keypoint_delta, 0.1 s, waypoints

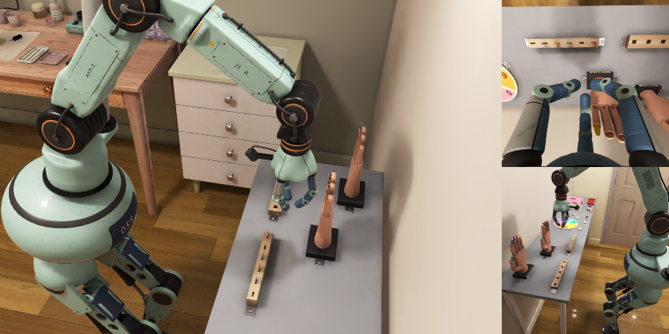R 95 750 778, 0 100 0, 68 0 73, 18, tips 0 -17 147, 15 9 147, -15 8 147. Base. Camera 938, 1 64 77, 100 -1 0

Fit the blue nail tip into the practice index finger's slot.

R475539489498501496504501502t500500500i500500500m500500500 B500500500
